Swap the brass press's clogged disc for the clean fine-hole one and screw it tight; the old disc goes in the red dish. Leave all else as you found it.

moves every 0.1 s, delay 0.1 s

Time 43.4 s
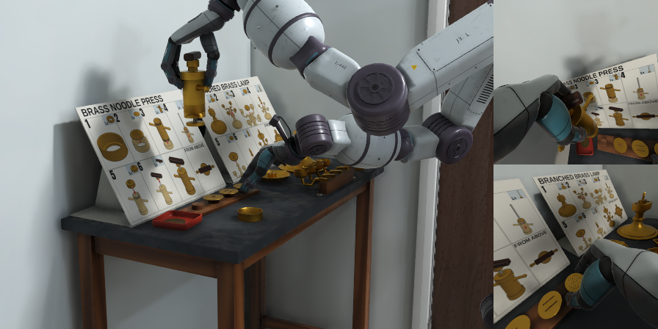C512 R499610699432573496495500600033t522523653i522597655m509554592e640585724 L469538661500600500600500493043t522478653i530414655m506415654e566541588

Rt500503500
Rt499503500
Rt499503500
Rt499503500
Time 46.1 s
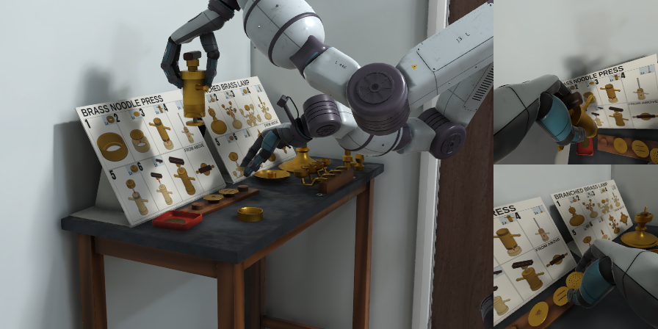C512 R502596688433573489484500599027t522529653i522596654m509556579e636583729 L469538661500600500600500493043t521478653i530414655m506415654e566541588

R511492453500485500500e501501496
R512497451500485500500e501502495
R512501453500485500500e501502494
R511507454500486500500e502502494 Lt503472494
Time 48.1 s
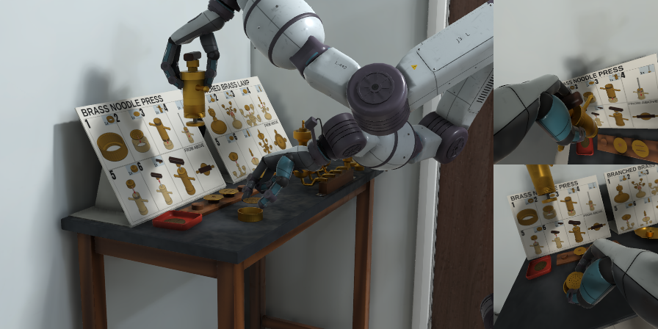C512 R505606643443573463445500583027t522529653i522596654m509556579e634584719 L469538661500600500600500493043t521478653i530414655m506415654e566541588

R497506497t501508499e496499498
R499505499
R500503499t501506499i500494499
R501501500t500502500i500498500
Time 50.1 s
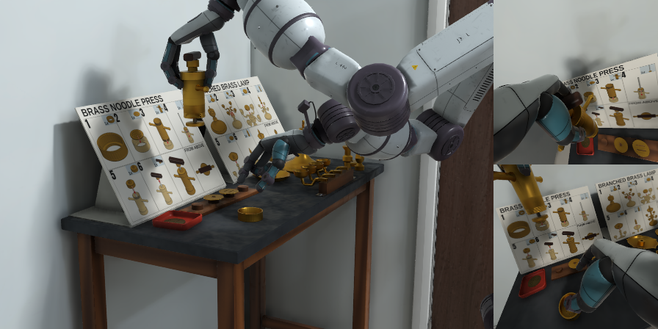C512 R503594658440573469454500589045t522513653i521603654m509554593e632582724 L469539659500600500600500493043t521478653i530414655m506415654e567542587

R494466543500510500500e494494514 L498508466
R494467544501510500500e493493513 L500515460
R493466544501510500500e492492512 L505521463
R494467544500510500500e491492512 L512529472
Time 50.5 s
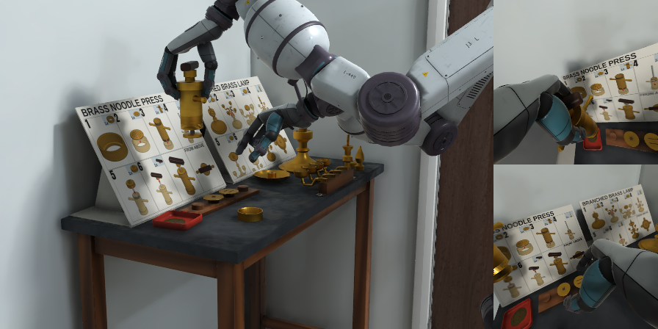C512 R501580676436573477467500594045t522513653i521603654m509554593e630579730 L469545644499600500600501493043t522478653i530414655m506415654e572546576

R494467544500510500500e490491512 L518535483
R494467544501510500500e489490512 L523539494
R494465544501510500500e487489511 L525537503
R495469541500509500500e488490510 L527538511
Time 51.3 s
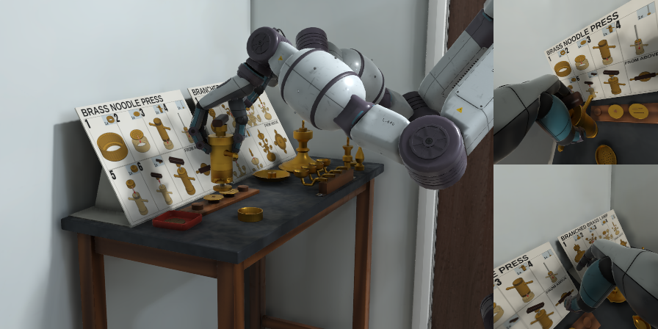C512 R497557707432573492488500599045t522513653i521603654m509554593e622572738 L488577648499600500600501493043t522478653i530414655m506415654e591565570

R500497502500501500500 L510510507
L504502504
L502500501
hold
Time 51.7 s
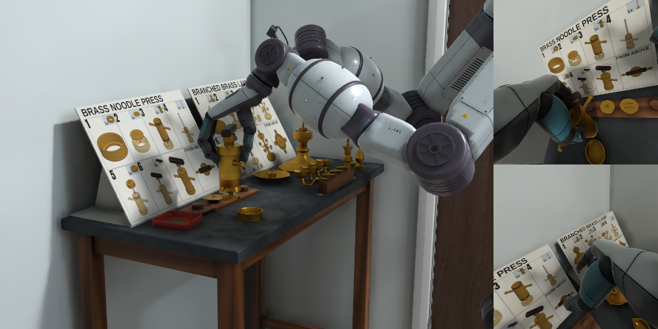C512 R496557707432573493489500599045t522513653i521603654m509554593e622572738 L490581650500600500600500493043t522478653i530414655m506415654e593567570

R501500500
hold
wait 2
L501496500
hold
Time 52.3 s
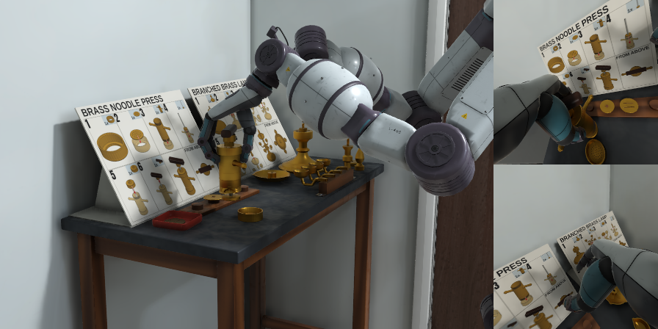C512 R497557707432573493489500599045t522513653i521603654m509554593e622572738 L490581650500600500600500493043t522478653i530414655m506415654e593567570

hold
hold
L505498498
L510499496
L518502491
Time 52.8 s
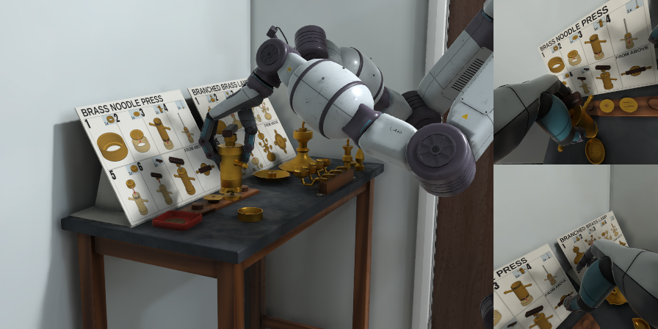C512 R496557707432573493489500599045t522513653i521603654m509554593e622572738 L492581649500600500600500493043t522478653i530414655m506415654e593568570

L524504488
L524508488
L518510491
L510512496t501471494m501512496
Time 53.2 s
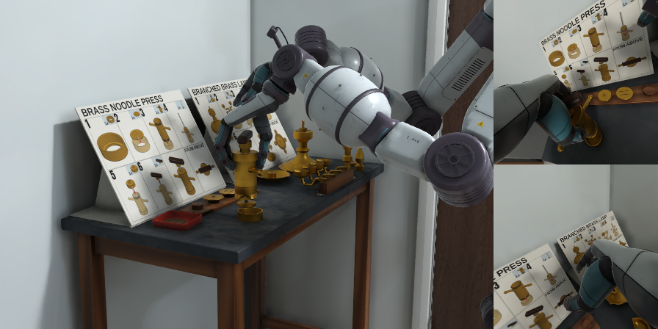C512 R497557707432573493489500599045t522513653i521603654m509554593e622572738 L501584645499600501600501493043t522478653i530414655m506415654e600571564

L504513498
L501509500
L501505500e501499497
hold
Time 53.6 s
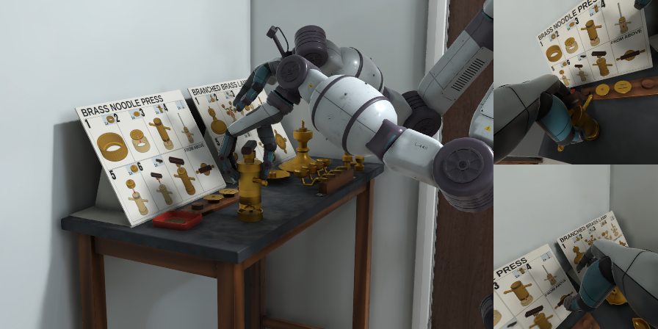C512 R496557707432573493489500599045t522513653i521603654m509554593e622572738 L502590644500600501600500493043t521478653i530414655m506415654e604573562

hold
hold
hold
hold
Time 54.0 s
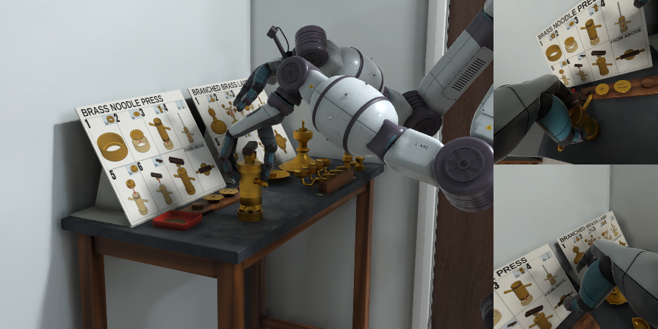C512 R497557707432573493489500599045t522513653i521603654m509554593e622572738 L502590644500600501600500493043t521478653i530414655m506415654e604573562

L500499500
L500501500
L500503500
L500504500
L500504500
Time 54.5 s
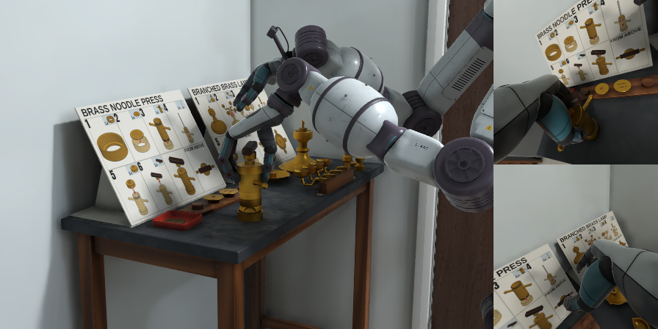C512 R497557707432573493489500599045t522513653i521603654m509554593e622572738 L502591644500600501600500493043t521478653i530414655m506415654e605573562

L500504500
L500504500
L501504500
L501507500
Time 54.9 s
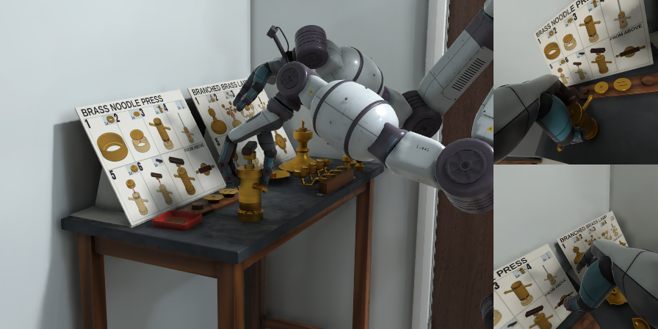C512 R497557707432573493489500599045t522513653i521603654m509554593e622572738 L502593644499600501600501493043t520478653i530414655m506415654e605573562

L500498500
hold
L499498501t504471494
hold
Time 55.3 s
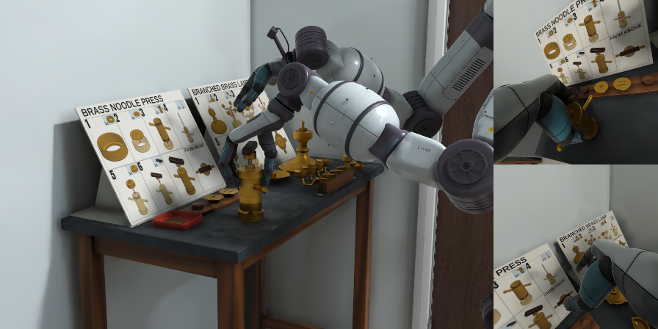C512 R497557707432573493489500599045t522513653i521603654m509554593e622572738 L502593644499600501600501493043t520478653i530414654m506415654e606574561

hold
hold
L500500500t502479497i499513497m501508498
Lt500494499i500504499m500502499
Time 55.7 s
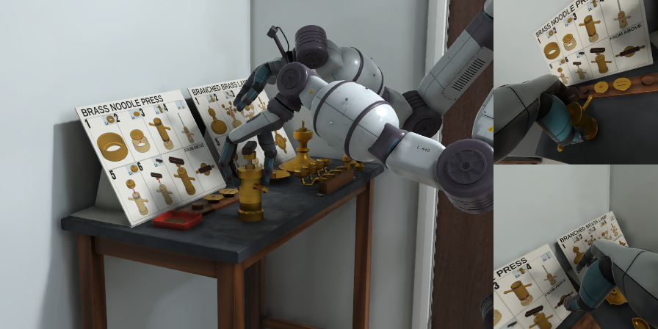C512 R497557707432573493489500599045t522513653i521603654m509554593e622572738 L502593644499600501600501493044t521479653i530414655m506416654e605574562

L500501499t499500500i500499500m500499500
Lt500499500
L499501499t500499500
L499501499499500499500t500499500i500499500m500499500
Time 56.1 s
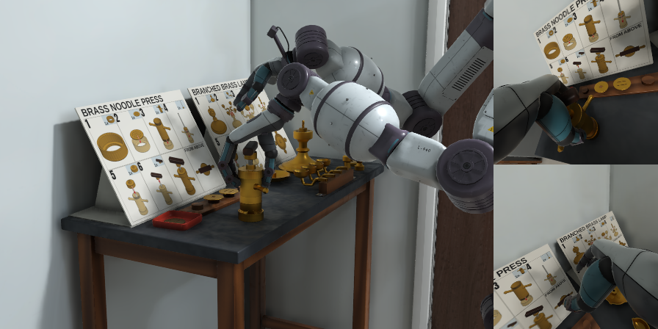C512 R497557707432573493489500599045t522513653i521603654m509554593e622572738 L502594644499600501600501493048t521482654i530413655m506414654e606574561

Lt500501500i500497500m500497500
Lt500504500i500490500m500491500
Lt500507499i500488500m500487500
Lt500509499i500488500m500487500
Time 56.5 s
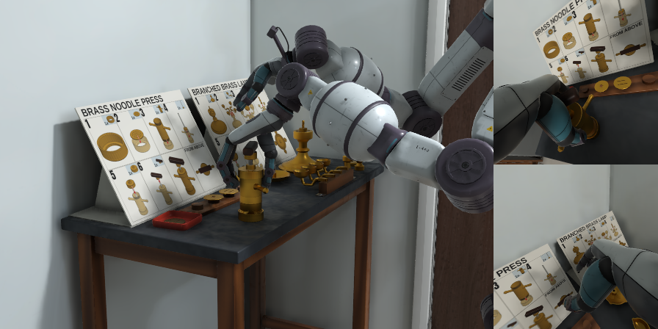C512 R497557707432573493489500599045t522513653i521603654m509554593e622572738 L502594643500600500600500493057t521484654i530406655m506408654e605573562

Lt500509500i500490500m500488500
Lt500507500i500491500m500490500
Lt500503500
Lt500499500
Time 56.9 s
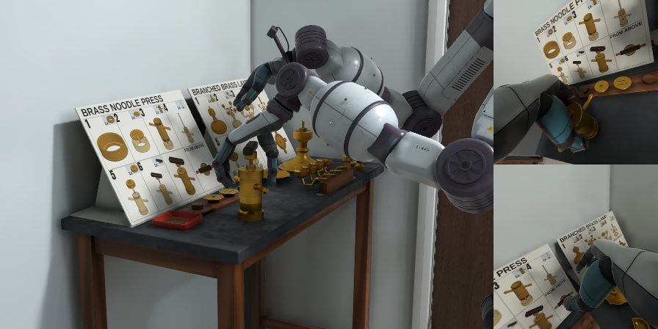C512 R497557707432573493489500599045t522513653i521603654m509554593e622572738 L502594643500600500600500493082t521495653i530393655m506393654e605573562

hold
Lt501500500i500498500m500498500
L501499500500500501500t500504500i500496500m500496500
L501498500500500503500t500501500i500499500m500499500
L502498500501499506500t500503500i500497500m500497500
L503496499501499509500t500501500i500499500m500499500
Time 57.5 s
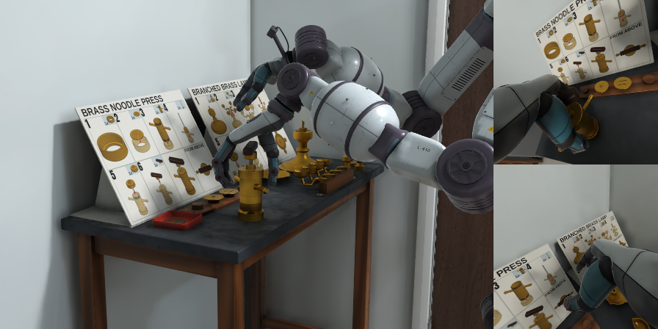C512 R497557707432573493489500599045t522513653i521603654m509554593e622572738 L502593643497600500600503493087t521496653i530389655m506389654e607574561

L504495498500498512500t500505500i500495500m500495500
L505494498500497514500t500501500i500499500m500499500
L506494498501496517500t500504500i500496500m500496500
L506493497501496519500t500501500i500499500m500499500
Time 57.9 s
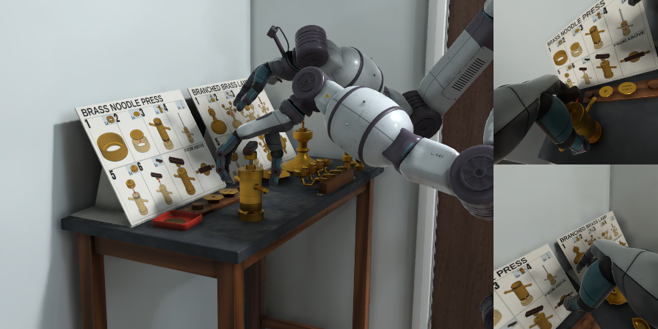C512 R497557707432573493489500599045t522513653i521603654m509554593e622572738 L503591643480598501598520497093t521499653i530385655m506385654e615578557

L507493497501495519500t500505500i500496500m500495500
L506493497500494519500t500501500i500499500m500499500e527510497
L505494497500494519500t500504500i500496500m500496500
L504494497500494518500t500501500i500498500m500498500
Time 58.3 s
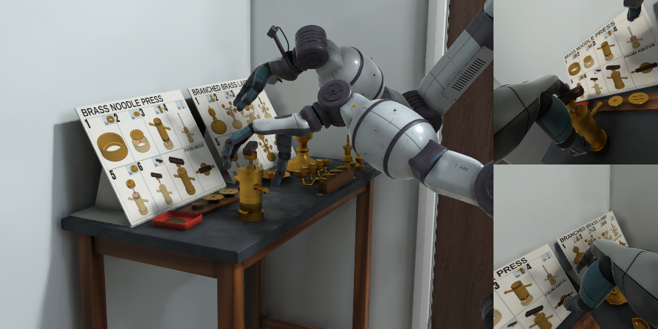C512 R497557707432573493489500599045t522513653i521603654m509554593e622572738 L505587641454589499589546504101t521503653i530382655m506382654e626582556

L503496497500494515500t500504500i500496500m500495500
L500496497500494512500t500501500i500499500m500499500
L498498497500494509500t500504500i500496500m500496500
L498499497500495507500t500506499i500494499m500494500
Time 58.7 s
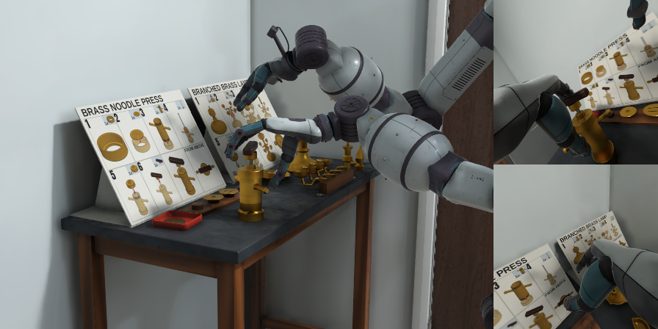C512 R497557707432573493489500599045t522513653i521603654m509554593e622572738 L505585640439579496578561511108t521506653i530378655m505378654e633585558

Lt501509498i500492498m500490499
Lt501510496i500491496m500490497
Lt500511494i500490494m500489495
Lt499513493i500489493m500489494
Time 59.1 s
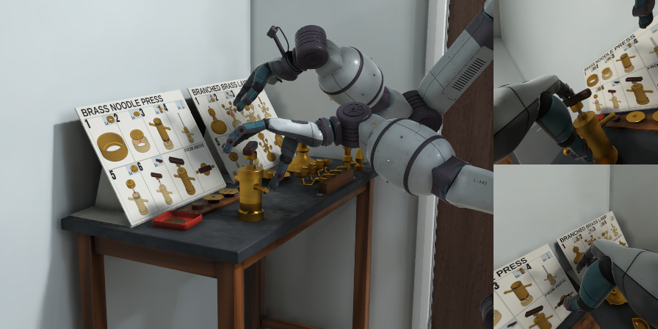C512 R497557707432573493489500599045t522513653i521603654m509554593e622572738 L504584639434575493574566514119t522517650i530367652m505366652e635586561

Lt499511493i500489493m500489493
Lt499508495i500491494m500492494
L499500500
Lt501502499
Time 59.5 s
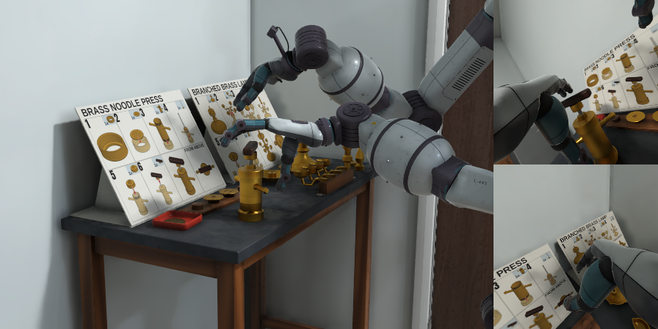C512 R497557707432573493489500599045t522513653i521603654m509554593e622572738 L504584639434575493574566514119t521530642i530355643m505354644e634586561

L499500500
hold
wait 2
L498500499500498501500
L496501497500497501500
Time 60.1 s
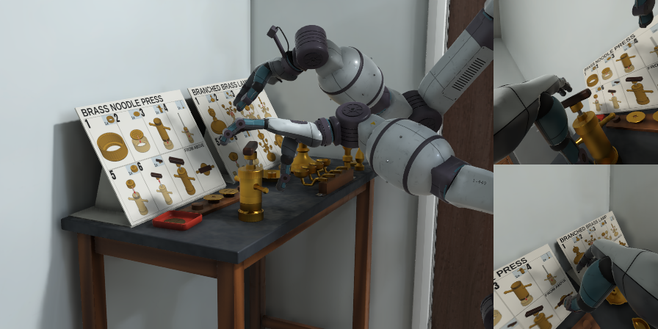C512 R497557707432573493489500599045t522513653i521603654m509554593e622572738 L504584639434575493574566514119t522531642i530353642m505353643e634586561

L494501493501497500500
L491502487503499499500e497497493
L484504472508500497500e496492479
L475506458512501494500e493487470
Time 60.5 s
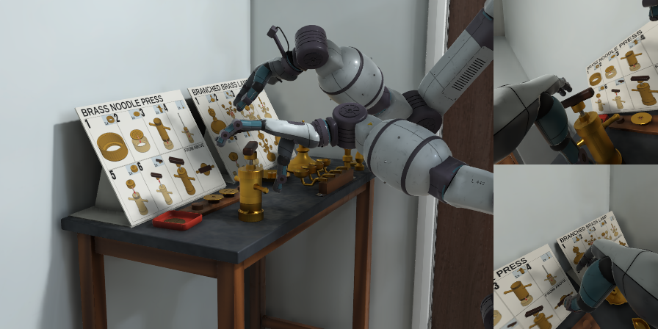C512 R497557707432573493489500599045t522513653i521603654m509554593e622572738 L501585636435576494574565519119t522531642i530353642m505353643e633585559

L462508459512501489500e479483474
L452509471508501486500e462481487
L445508491503502485500t499500500e447480505
L444508508498502484500e441480521
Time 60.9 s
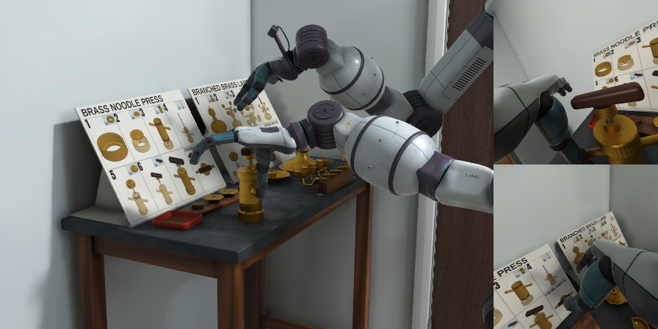C512 R497556707432573493489500599045t522513653i521603654m509554593e622572738 L484589622448585505583549526119t522531642i530353642m505353643e619578553

L450506527493501486500e439481537
L461504541488501489500t499499500e444482548
L479502553485501493500e458487552
L495497558484501498500e472491550
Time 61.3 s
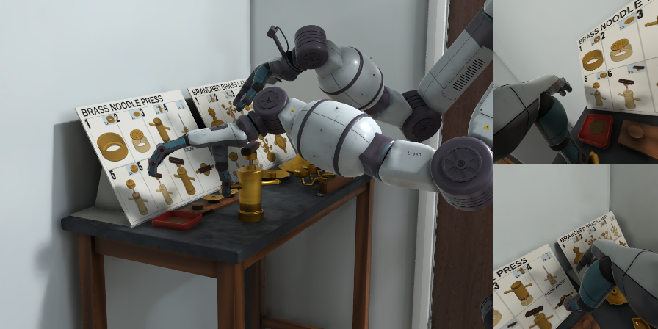C512 R497557707432573493489500599045t522513653i521603654m509554593e622572738 L466593633465594495592535519119t520531642i530353642m505353643e597570571

L515495557484502504500e490500539
L531493550485502509500t502500500e505508526
L545492536490501513500e520516508
L553490521494501516500e530520492
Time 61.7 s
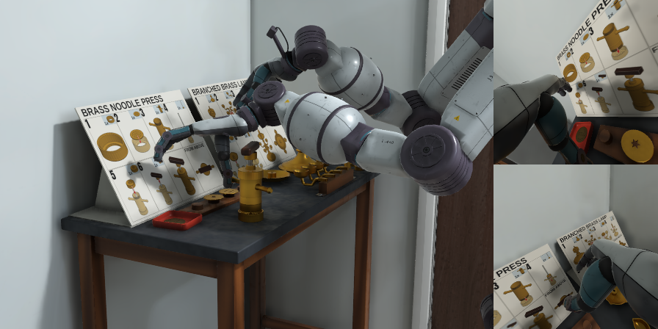C512 R497557707432573493489500599045t522513653i521603654m509554593e622572738 L471591653461589478590542509119t520530642i530353642m505353643e595571582

L557492501499501516500e538521474
L555493484504501515500t502501499e543519461
L545494466509501513500t501502499e545512449
L534497453513501510500e543505442
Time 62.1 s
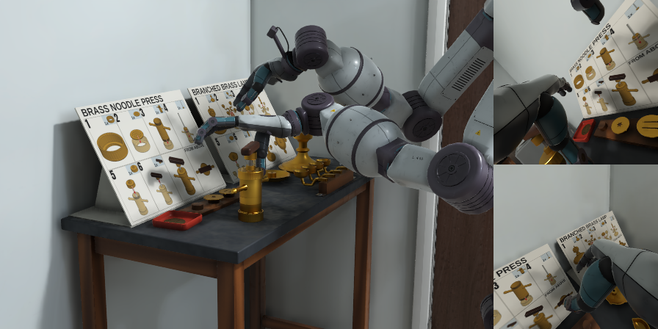C512 R497557707432573492489500599045t522513653i521603654m509554593e622572738 L495586653439577479577563508119t521530642i530353642m505353643e614580567

L516499444515501505500e535496441
L499504442516501499500e524489445
L479504447515501494500e507483457
L465507456512502490500e491480470
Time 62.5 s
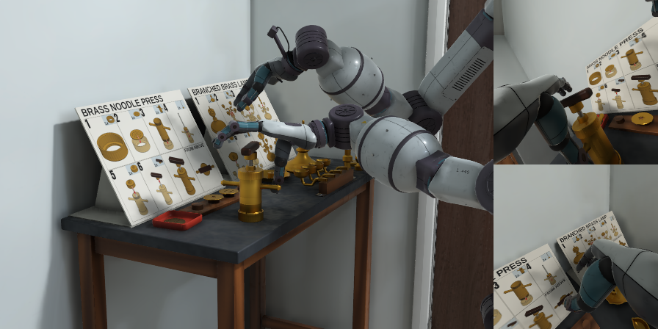C512 R497556707432573493489500599045t522513653i521603654m509554593e622572738 L499586632436577497575563522119t522532641i530353642m505353643e623576545

L452509471508502487500e472480488
L446510486504501485500e458481505
L445508506498501484500e447483524
L449507524493501485500t500499500e443483540
